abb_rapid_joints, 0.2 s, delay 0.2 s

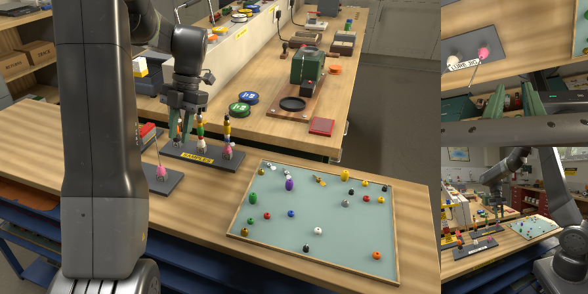R joints -35 36 77 11 84 28, 446 239 191, -35 -2 -94, 7 -100 0, 30. Torso joints 462. Base. Camera -19 -256 624, 64 50 -58, 60 -80 -3
MoveAbsJ [-34.7,35.9,77.3,10.5,84.5,28.2], vmax, fine, tool0;
g_MoveTo 30.0;
Set_torso [461.7];
Set_base [0.0,0.0,0.0];

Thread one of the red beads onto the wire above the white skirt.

MoveAbsJ [-25.7,36.9,83.7,6.3,78.5,15.5], vmax, fine, tool0;
